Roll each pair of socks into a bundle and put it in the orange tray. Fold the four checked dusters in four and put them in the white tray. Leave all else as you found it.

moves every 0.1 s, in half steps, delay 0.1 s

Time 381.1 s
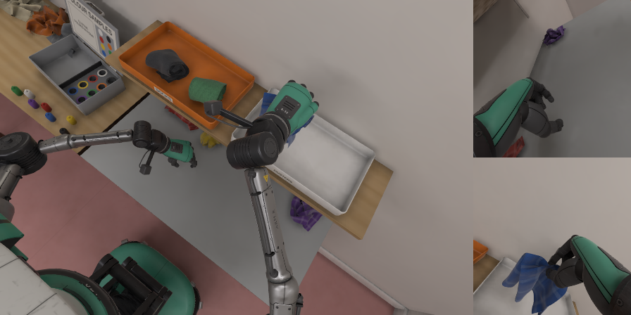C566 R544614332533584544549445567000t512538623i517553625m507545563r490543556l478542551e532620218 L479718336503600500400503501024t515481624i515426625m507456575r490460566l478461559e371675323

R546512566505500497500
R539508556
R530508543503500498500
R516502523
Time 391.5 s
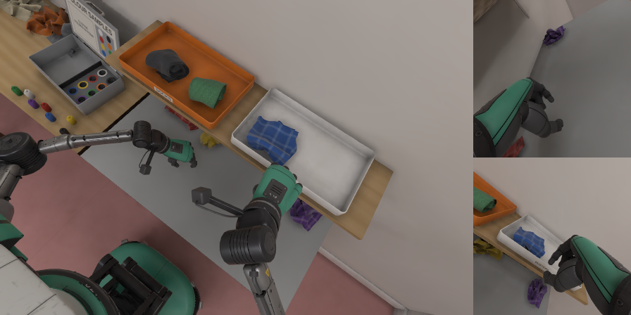C566 R535633291517595527550468580009t515529623i516562624m506543573r490540565l479539559e541629187 L479717336503600500400503501024t515481624i515426625m507456575r490460566l478461559e371675323

R526550443495490503500
R536564453494490502500
R541574461494492502500
R541576464495492503500
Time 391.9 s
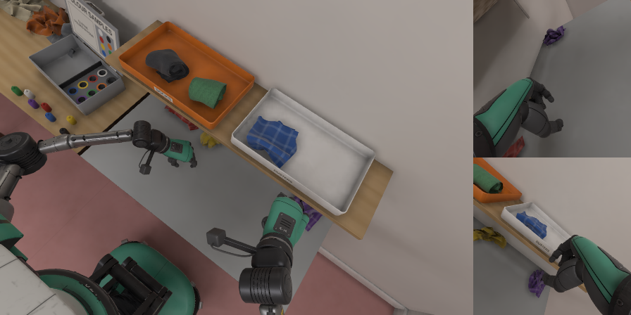C566 R541645279514596525545472585014t515526625i515567626m506543574r490540566l479539560e541638171 L479717336503600500400503501024t515481624i515426625m507456575r490460566l478461559e371675323

R541576464495492503500
R542574463494492502500
R542574463496492501500
R541574464497492502500
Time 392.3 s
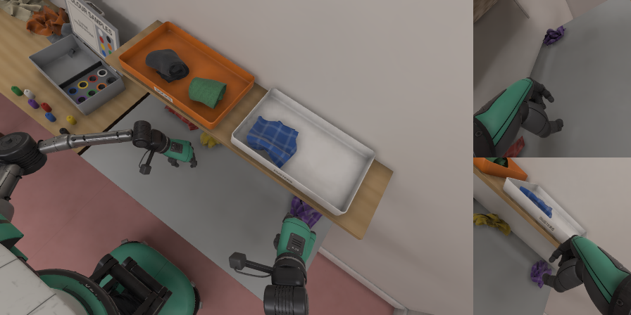C566 R550662271510597522540476588014t515526625i515567626m506543574r490540566l479539560e537645158 L479717336503600500400503501024t515481624i515426625m507456575r490460566l478461559e371675323

R541574469495492503500
R546576475494492502500
R548574486496490501500
R550574499496490501500
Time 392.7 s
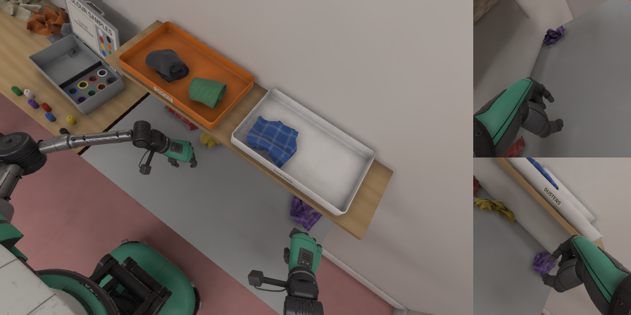C566 R559678264507598519535479591014t515526625i515567626m506543574r490540566l479539560e533648150 L479717336503600500400503501024t515481624i515426625m507456575r490460566l478461559e371675323

R553574509496490501500
R552574515496490501500
R553572517496490501500
R554572518496490501500
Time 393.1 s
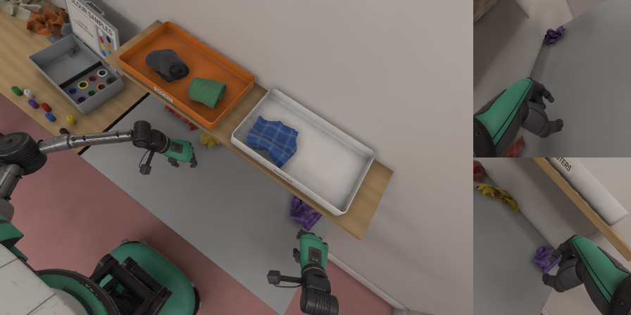C566 R570695266505599516528483595014t515526625i515567626m506543574r490540566l479539560e535650154 L479717336503600500400503501024t515481624i515426625m507456575r490460566l478461559e371675323

R554572518497490500500e522500546
R554572518497490500500e520504552
R555568523497490500500e521512561
R549572529496490501500
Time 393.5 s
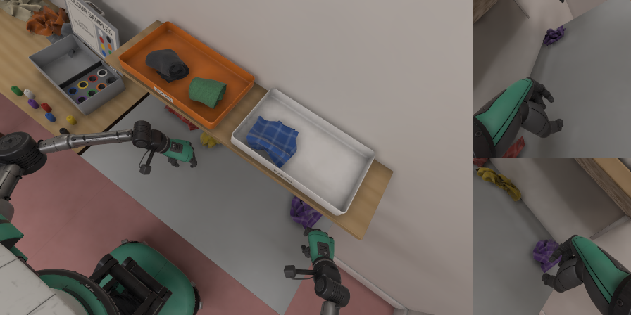C566 R582711270502599514520486597014t515526625i515567626m506543574r490540566l479539560e540651164 L479717336503600500400503501024t515481624i515426625m507456575r490460566l478461559e371675323

R545564532494492499500
R536550531494492499500
R525534522
R511514509
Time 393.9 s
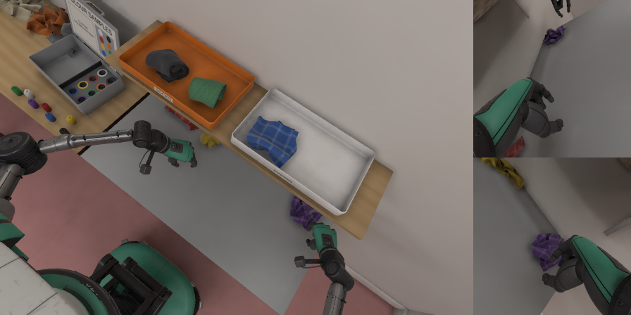C566 R591724276501599510514490598014t515526625i515567626m506543574r490540566l479539560e544655180 L479717336503600500400503501024t515481624i515426625m507456575r490460566l478461559e371675323

hold
hold
hold
R503502508497506500500
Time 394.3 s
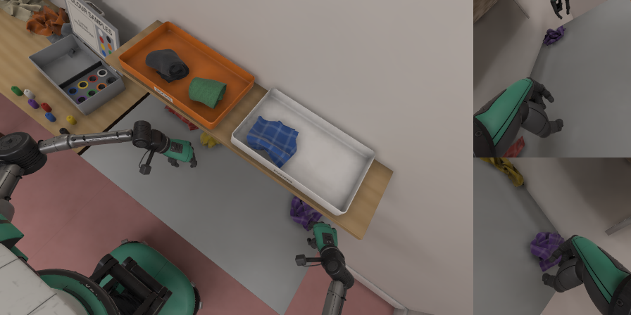C566 R592725277501599510514489598014t515526625i515567626m506543574r490540566l479539560e544657182 L479717336503600500400503501024t515481624i515426625m507456575r490460566l478461559e371675323

R506506513496514501500
R508508519496522501500
R513510522496528501500
R513510525494530502500
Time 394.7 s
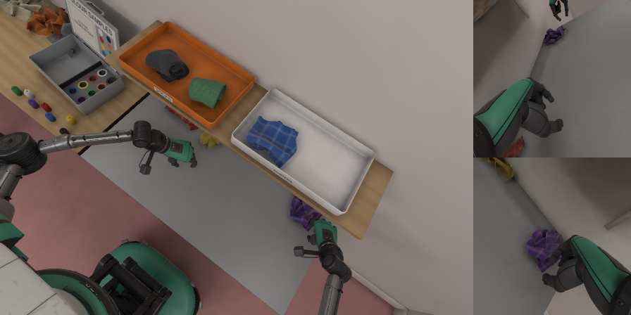C566 R594726280502600507526493596014t515526625i515567626m506543574r490540566l479539560e544656185 L479717336503600500400503501024t515481624i515426625m507456575r490460566l478461559e371675323

R512510524494530502500
R512512524496528501500e499488537
R513516522496528501500e497490541
R512522521496522501500e495500542
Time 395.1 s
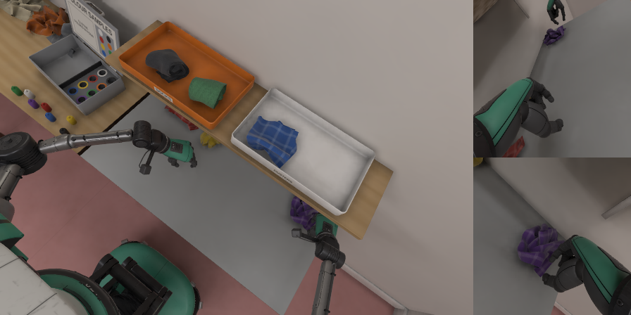C566 R597729285501600503546497588014t515526625i515567626m506543574r490540566l479539560e544654193 L479717336503600500400503501024t515481624i515426625m507456575r490460566l478461559e371675323

R511528519497514500500
R509532513
R506530508500502500500
R502518503
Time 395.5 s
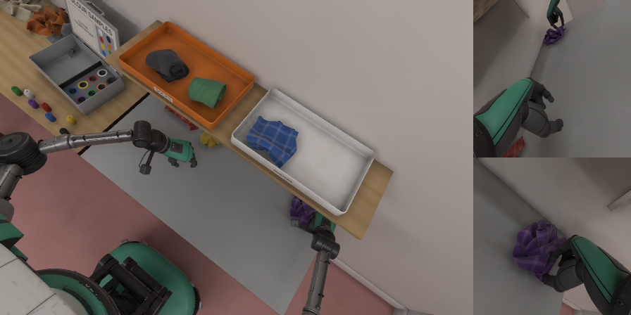C566 R599736288501600501554499584014t515526625i515567626m506543574r490540566l479539560e543656201 L479717336503600500400503501024t515481624i515426625m507456575r490460566l478461559e371675323

hold
R500500500
hold
hold
R500502500
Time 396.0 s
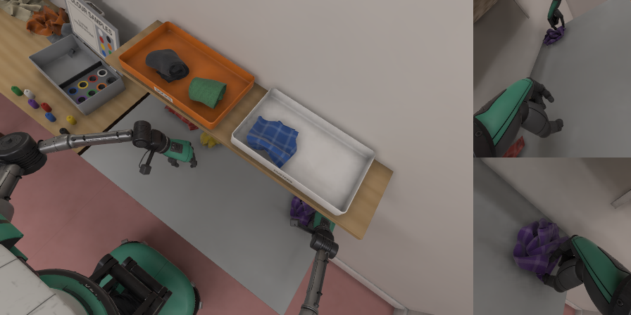C566 R599737288501600501555499584014t515526625i515567626m506543574r490540566l479539560e543658202 L479717336503600500400503501024t515481624i515426625m507456575r490460566l478461559e371675323

R500506500
R500508500
R500510500
R499510498
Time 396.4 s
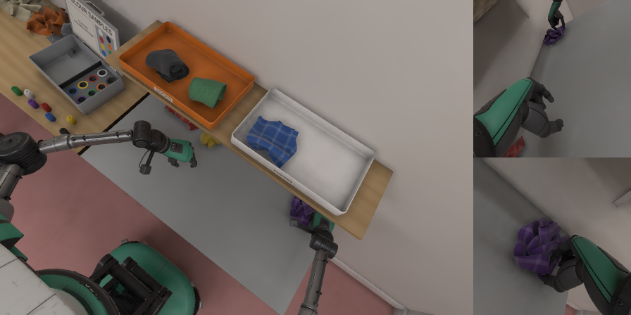C566 R599739288501600501555499584014t515526625i515567626m506543574r490540566l479539560e543659203 L479717336503600500400503501024t515481624i515426625m507456575r490460566l478461559e371675323

R499510498
R500508500
R500508500
hold
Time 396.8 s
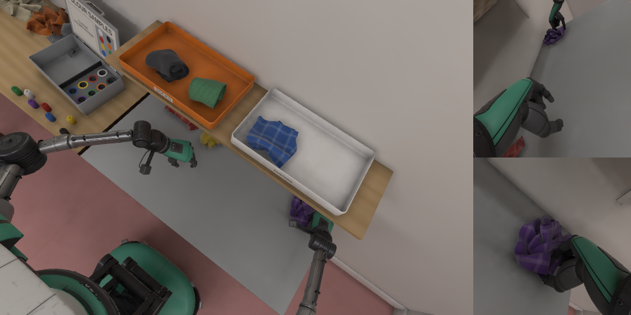C566 R599741289501600501554499584014t515526625i515567626m506543574r490540566l479539560e542660203 L479717336503600500400503501024t515481624i515426625m507456575r490460566l478461559e371675323

R500500500t500501500
hold
R500500500
hold
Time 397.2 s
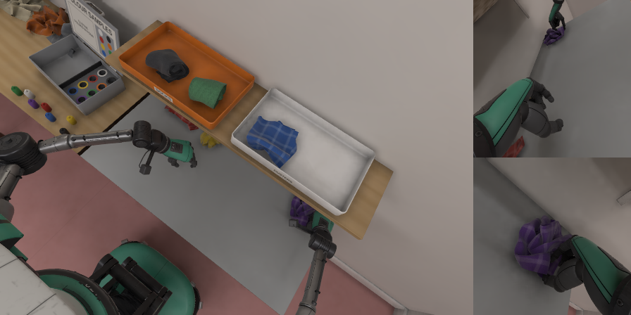C566 R599741289501600501554499584014t515526625i515567626m506543574r490540566l479539560e542660204 L479717336503600500400503501024t515481624i515426625m507456575r490460566l478461559e371675323

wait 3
R500502500
R500506500
R499508498
hold
R502510499
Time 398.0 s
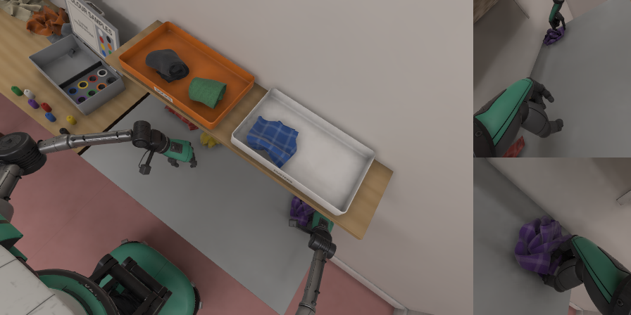C566 R599741289501600501555499584014t515527624i515567626m506543574r490540566l479539560e542660204 L479717336503600500400503501024t515481624i515426625m507456575r490460566l478461559e371675323

Rt500499500
hold
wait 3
R499510498498500501500
R500508500496498501500
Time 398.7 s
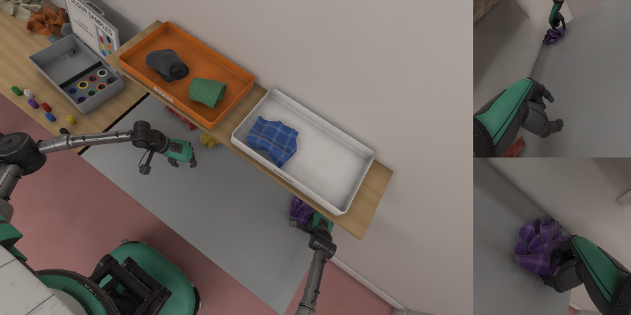C566 R599741289500600501555499584014t515526624i515567626m506543574r490540566l479539560e542660204 L479717336503600500400503501024t515481624i515426625m507456575r490460566l478461559e371675323

R500508500496498501500
R499510498
R499510498498500501500
Ri499501500
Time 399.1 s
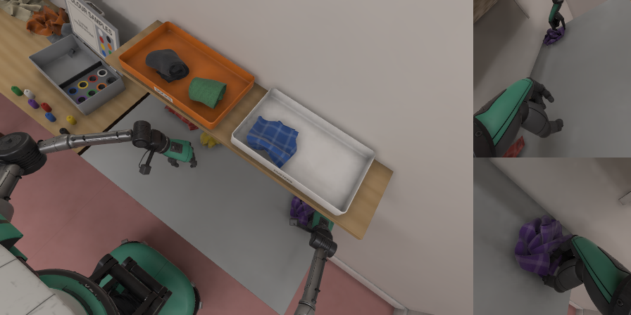C566 R599741289500600499554501584014t515526624i515566625m506543574r490540566l479539560e542660205 L479717336503600500400503501024t515481624i515426625m507456575r490460566l478461559e371675323

hold
Ri499502500
Ri500501500
Rt500505500i500496500
hold
Ri500496500
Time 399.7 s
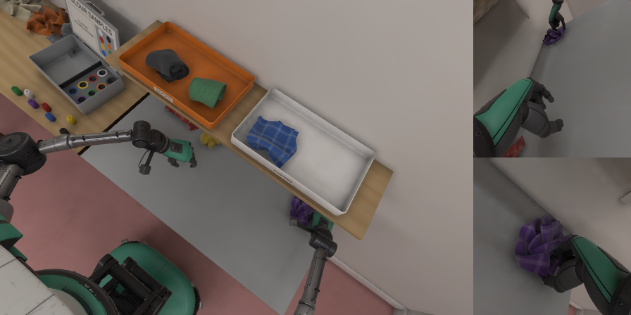C566 R599741289500600499554501584014t515526624i515567625m507543574r490540566l479539560e542661205 L479717336503600500400503501024t515481624i515426625m507456575r490460566l478461559e371675323

Rt501505500i501495500
hold
Rt500504500i500495500
Rt500505500i500495500
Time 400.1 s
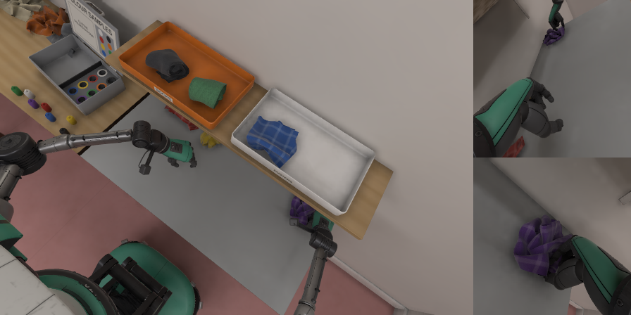C566 R599741289500600499554501584005t515532624i516561625m507543574r490540566l479539560e542661205 L479717336503600500400503501024t515481624i515426625m507456575r490460566l478461559e371675323

Ri500495500
Rt500505500i500495500
Rt500505500i500495500
Rt500505500i501494500
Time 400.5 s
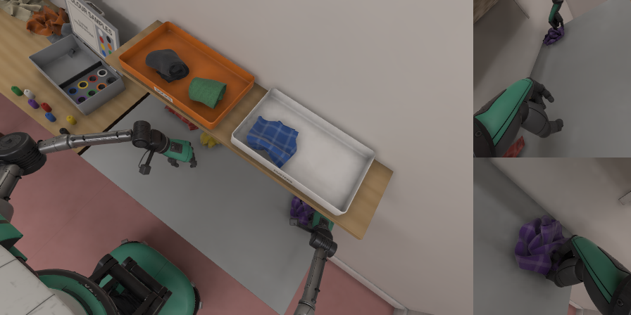C566 R599741289500600499554501584000t515536625i516556626m507543574r490540566l479539560e542661205 L479717336503600500400503501024t515481624i515426625m507456575r490460566l478461559e371675323

Rt500506500i501494499
Rt500507499i501493498
Rt501509497i502490497l500500499
Rt503519492i504479491m500500497r500500498l501500498
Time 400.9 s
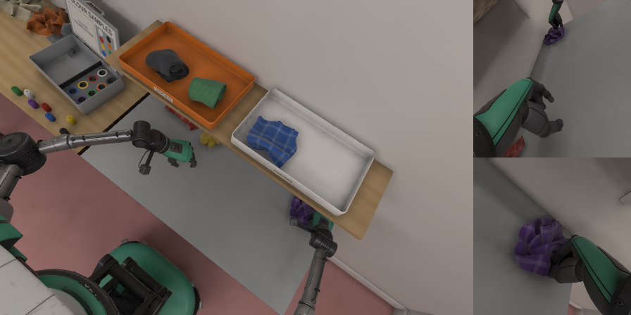C566 R599741289500600499554501584000t514539625i516554626m506543574r490540566l479539560e542661205 L479717336503600500400503501024t515481624i515426625m507456575r490460566l478461559e371675323

Rt504529486i506469485r500500497l501500497
Rt504531485i506468483m500500497r500500497
Rm500500497r500500497l501500497
Ri506468484m500500497r500500497
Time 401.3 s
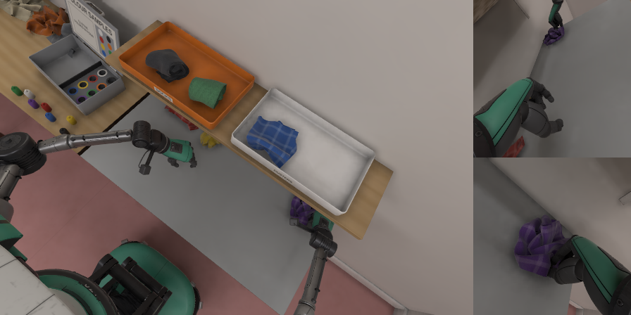C566 R599741289499600499554501584000t515540625i516554626m507543571r490540563l479539557e542661205 L479717336503600500400503501024t515481624i515426625m507456575r490460566l478461559e371675323

Rm500500497r500500497l500500498
Rm500500497r500500497l500500498
Rm500500497l500500498
Rm500500497r500501497l500501498
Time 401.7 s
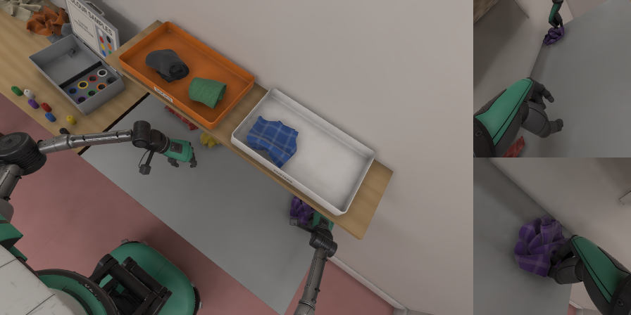C566 R599741289499600499554501584000t515539625i517553626m507544567r491540560l479539554e542661205 L479717336503600500400503501024t515481624i515426625m507456575r490460566l478461559e371675323

Rm500500497l500501498
Rm500501498
Rr499501499l500501499
Rm500501499
Rr499502499l500501499
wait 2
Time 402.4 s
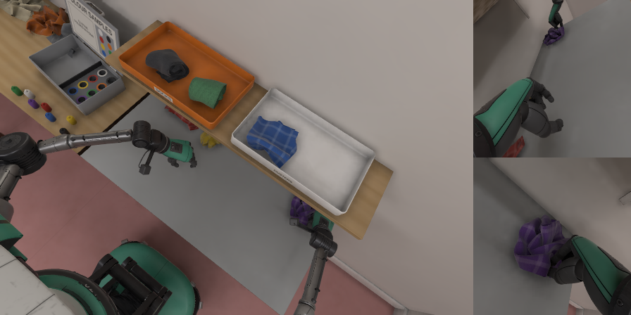C566 R599741289499600499554501584000t515539625i517553626m507545563r490542556l478541551e542661205 L479717336503600500400503501024t515481624i515426625m507456575r490460566l478461559e371675323

hold
R494492495503498498500r500501500
R486472488507494495500
R476452483511490495500
R463442479511488495500
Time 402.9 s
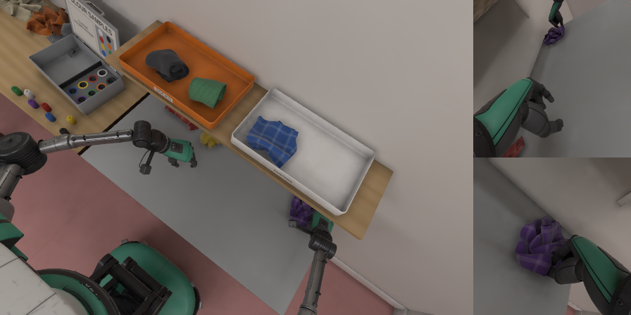C566 R598739288501600501553499585000t515539625i517553626m507545563r490543556l478541551e543658201 L479718336503600500400503501024t515481624i515426625m507456575r490460566l478461559e371675323

R452444477509486496500
R447448476508484497500
R444450476508482497500
R442452477506482498500
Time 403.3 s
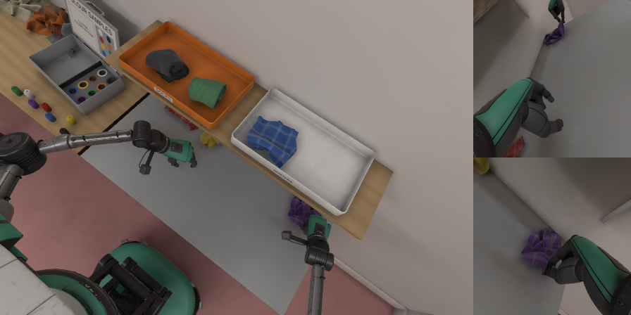C566 R590728284505600508545491589000t515539625i517553626m507545563r490543556l478541551e544652185 L479717336503600500400503501024t515481624i515426625m507456575r490460566l478461559e371675323

R443452479504482499500
R443452481503482500500
R440452484503482500500
R440454484503482500500
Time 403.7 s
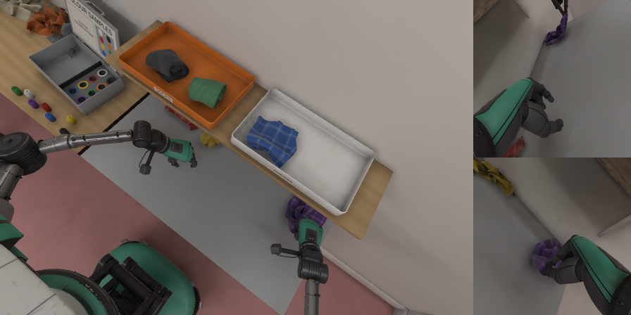C566 R578717279505599513533486593000t515539625i517553626m507545563r490543556l478541551e542650172 L479717336503600500400503501024t515481624i515426625m507456575r490460566l478461559e371675323

R440454484503482500500
R442456484501482502500
R450462488501486502500
R463470492501488502500
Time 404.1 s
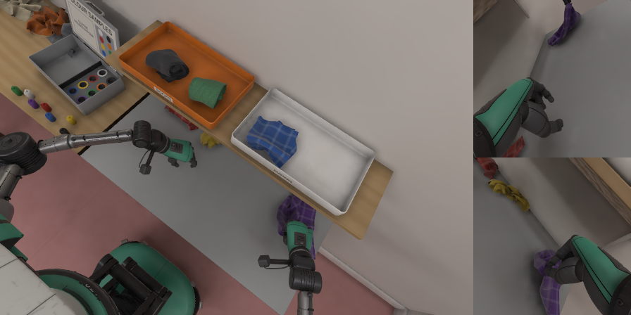C566 R564706276504599516519484597000t515539625i517553626m507545563r490543556l478541551e540649163 L479717336503600500400503501024t515481624i515426625m507456575r490460566l478461559e371675323

R479484495
R493494497500498500500
hold
hold
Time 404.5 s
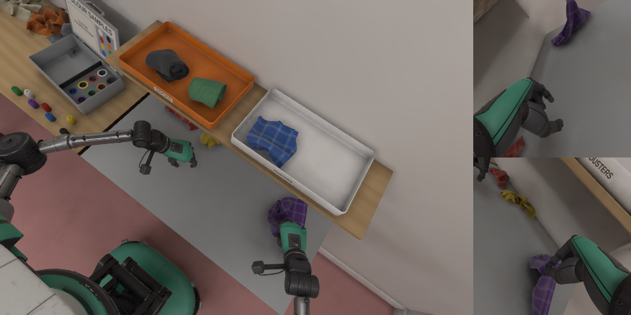C566 R558702275503599517514483598000t515539625i517553626m507545563r490543556l478541551e538649161 L479717336503600500400503501024t515481624i515426625m507456575r490460566l478461559e371675323

hold
hold
hold
R490484500501498502500 L490494502494496499500t500504500i500496500
R478468500503496500500 L478490503488490496500t500505500i500495500
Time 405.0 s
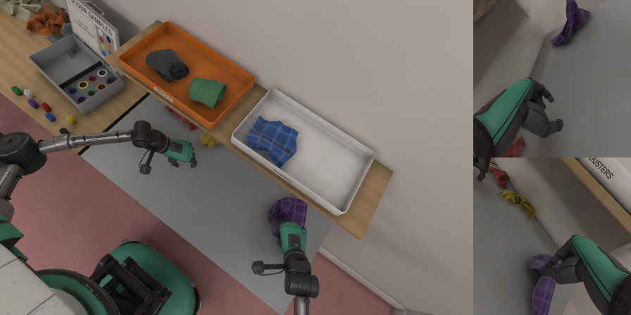C566 R558702275502599517514483598000t515539625i517553626m507545563r490543556l478541551e538649161 L479717336503600500400503501025t515481624i515426625m507456575r490460566l478461559e371675323

R468454500504496499500 L469486505481486494500
R461444500504494499500 L462484505478486493500
R458440500503494500500 L459482507478484493500
R458440500503494500500 L460484506477482494500
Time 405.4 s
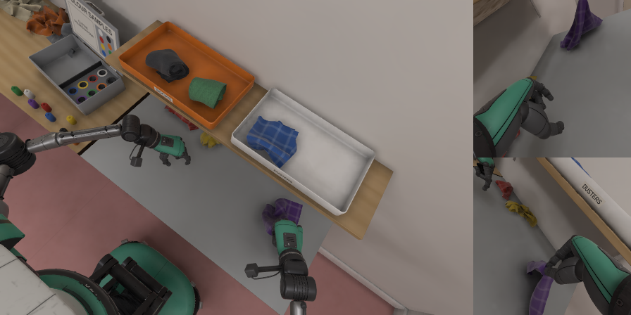C566 R551691275502598520510480598000t515539625i517553626m507545563r490543556l478541551e538649158 L472714337508599486401507490031t515485624i515421625m507456575r490460566l478461559e364674321

R460440499503492500500 L461484508475484493500
R460440499504492502500 L461484508475484493500
R460442501506494501500 L462482505477484494500
R461442503504494499500 L462484502478484493500
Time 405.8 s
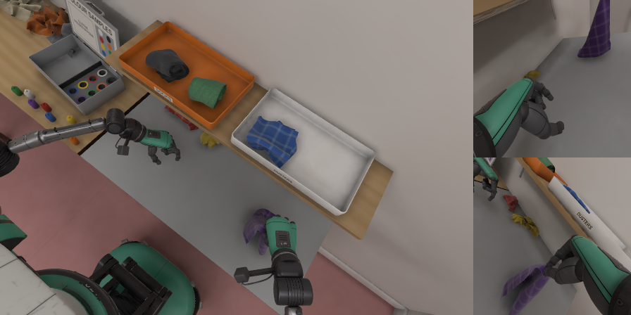C566 R542678275501597523505477597000t515539625i517553626m507545563r490543556l478541551e537647157 L464710338516594471403509476032t515485624i515421625m507456575r490460566l478461559e355673319

R459444507503494500500 L468484500477484492500
R455446512503494500500e506480515 L474484494476484490500e481494491
R454448518503494500500 L480482489478486489500e465484485
R453448520503496500500 L482482485478486486500
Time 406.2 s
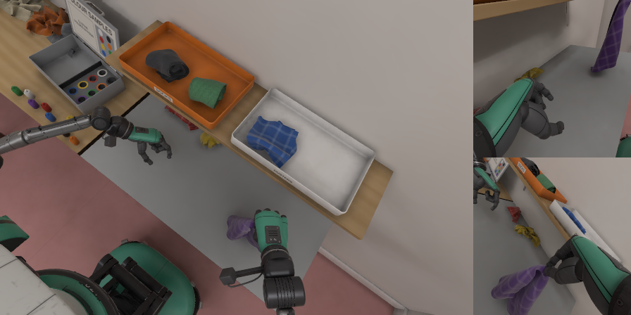C566 R533666277500597525500475597000t515539625i517553626m507545563r490543556l478541551e538645159 L458706337526587457408510463032t515485624i515421625m507456575r490460566l478461559e347671316

R452452522504496502500 L484482484476484487500
R453450523506496501500 L484484484476486487500
R453450523504496499500 L486484483478486489500
R453452520503496500500 L485484486478486489500
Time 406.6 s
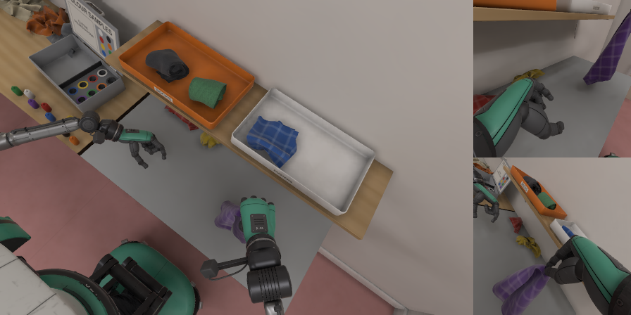C566 R523655282499596528498472596000t515539625i517553626m507545563r490543556l478541551e540640165 L455702333539575447413511451032t515485624i515421625m507456575r490460566l478461559e339667312

R453450520503496500500 L484482484478486486500
R454452522506496501500 L486484483478486486500
R462458519504496499500 L488486486480488489500
R472468512503496500500e498476521 L492490489484492491500
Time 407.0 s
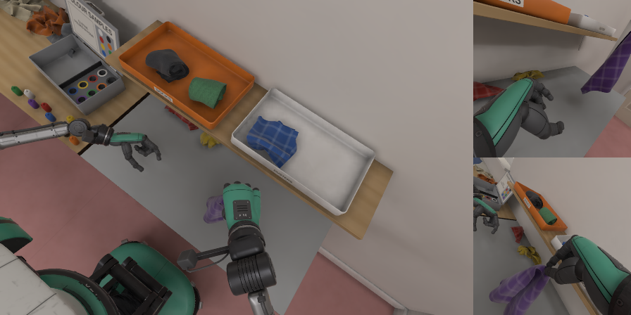C566 R513645287498595530495469595000t515539625i517553626m507545563r490543556l478541551e541635173 L452698330552562441420510440032t515485624i515421625m507456575r490460566l478461559e333662308

R485482506 L495494493492496496500
R494494502
L500498500500500500500
L500500500
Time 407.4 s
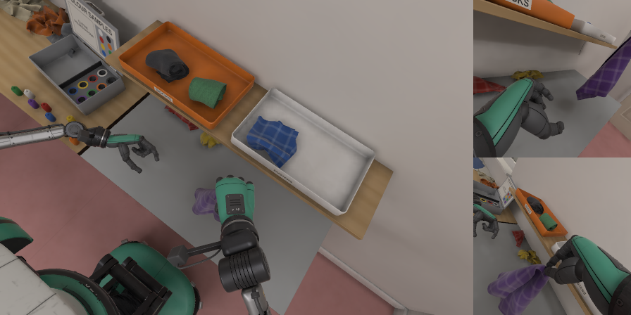C566 R510642289497595531494469595000t515539625i517553626m507545563r490543556l478541551e541631175 L451697328555557439422509438032t515485624i515421625m507456575r490460566l478461559e331660307

hold
hold
hold
hold
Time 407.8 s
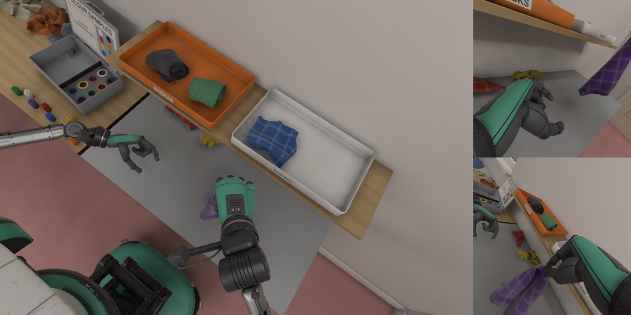C566 R510642289497595531494469595000t515539625i517553626m507545563r490543556l478541551e541631175 L451697329555557439422509438032t515485624i515421625m507456575r490460566l478461559e331660307

hold
hold
hold
hold
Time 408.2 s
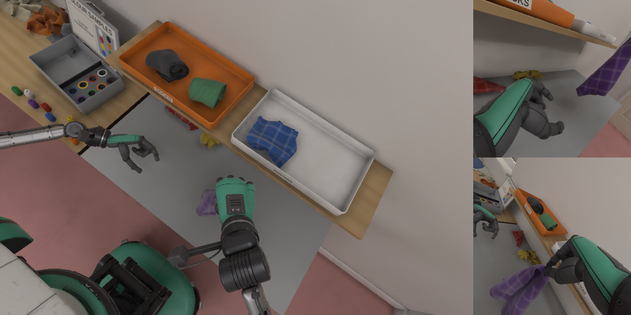C566 R510642289497595531494469595000t515539625i517553626m507545563r490543556l478541551e541631175 L451697329555557439422509438032t515485624i515421625m507456575r490460566l478461559e331660307

hold
hold
hold
hold
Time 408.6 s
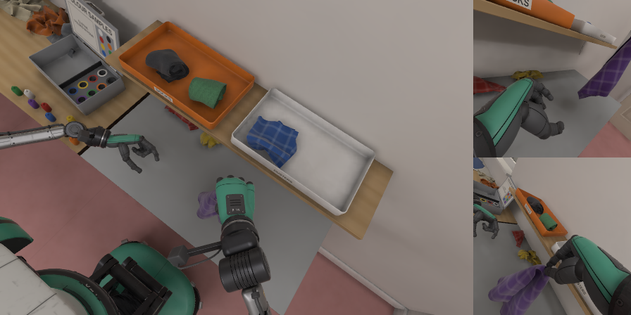C566 R510642289497595531494469595000t515539625i517553626m507545563r490543556l478541551e541631175 L451697329555557439422509438032t515485624i515421625m507456575r490460566l478461559e331660307

hold
hold
hold
hold
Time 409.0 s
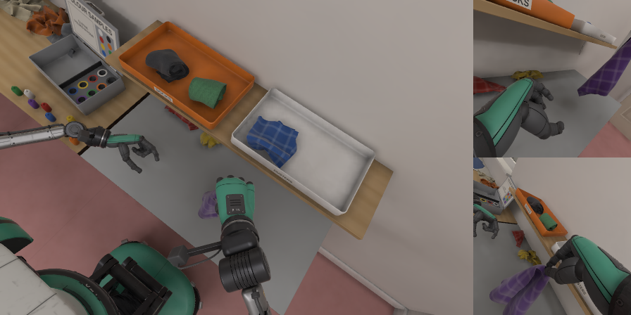C566 R510642289497595531494469595000t515539625i517553626m507545563r490543556l478541551e541631175 L451697329555557439422509438032t515485624i515421625m507456575r490460566l478461559e331660307

hold
hold
hold
hold
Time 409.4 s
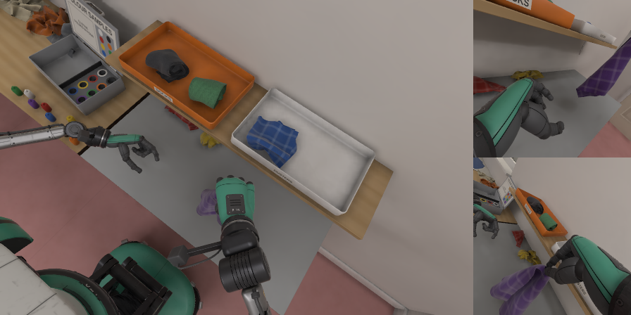C566 R510642289497595531494469595000t515539625i517553626m507545563r490543556l478541551e541631175 L451697329555557439422509438032t515485624i515421625m507456575r490460566l478461559e331660307

hold
hold
hold
hold
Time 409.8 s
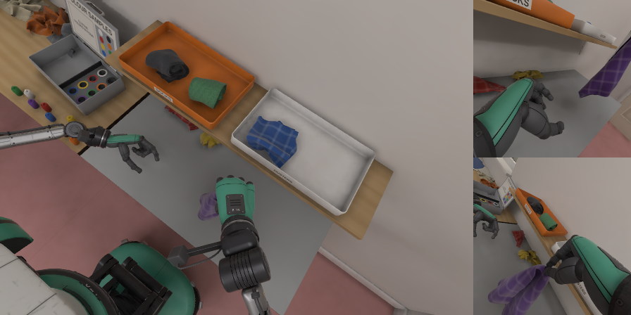C566 R510642289497595531494469595000t515539625i517553626m507545563r490543556l478541551e541631175 L451697329555557439422509438032t515485624i515421625m507456575r490460566l478461559e331660307

hold
hold
hold
hold
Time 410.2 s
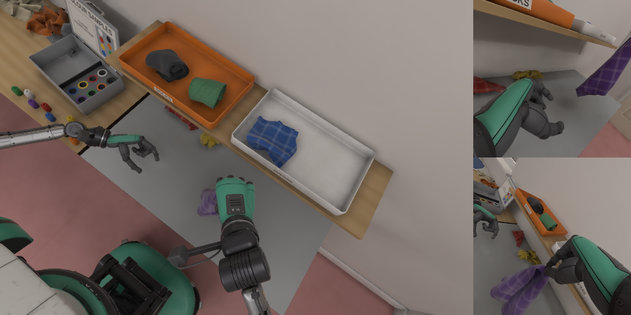C566 R510642289497595531494469595000t515539625i517553626m507545563r490543556l478541551e541631175 L451697329555557439422509438032t515485624i515421625m507456575r490460566l478461559e331660307

hold
hold
hold
hold
